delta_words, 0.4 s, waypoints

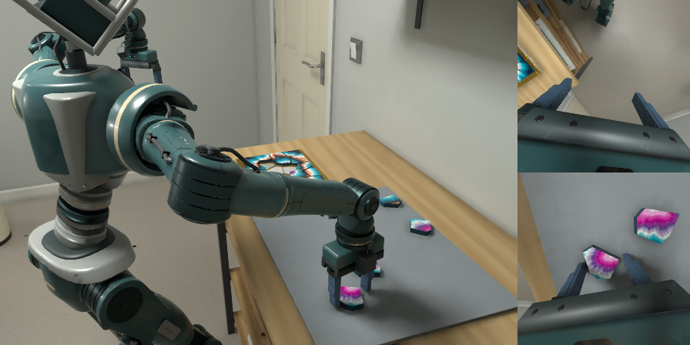R 154 592 650, 0 100 0, 86 0 50, 67. L -375 361 1330, 0 100 0, -89 0 46, 110. Base. Camera 619, -2 45 89, 100 4 0

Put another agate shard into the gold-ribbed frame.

R right 0 tipaway 0 close 17 L right 1 B501500500
